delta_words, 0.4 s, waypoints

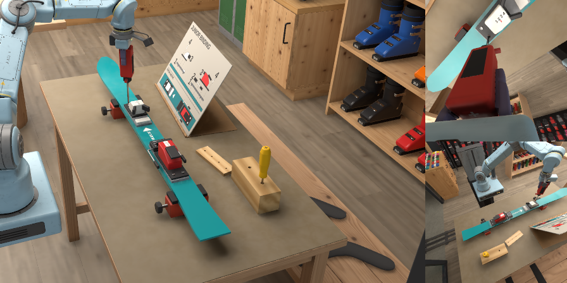R -260 807 1713, 0 100 0, -10 0 -100, 41. Base. Camera 1069, 3 55 84, 100 -5 0

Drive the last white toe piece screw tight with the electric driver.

R right 1 down 8 away 1 tipaway 0 close 10 B500500500
